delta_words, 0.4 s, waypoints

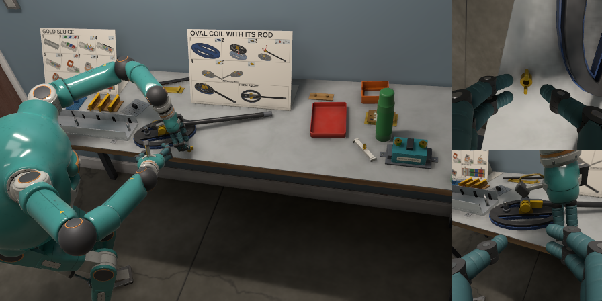R -431 1104 1188, -7 38 92, 100 -1 7, 45, tips 0 -32 145, 12 31 147, -12 31 146. L -352 1193 1307, 21 98 -2, 4 1 100, 31, tips 0 25 145, 12 -24 146, -12 -24 146. Base. Camera 1234, -11 69 72, 99 16 0

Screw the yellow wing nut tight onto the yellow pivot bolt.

R close 1t500500500i500500499m500500500 L right 4 down 23 near 1 tipaway 0 open 1t500501500i500500500m500499500 B500500500
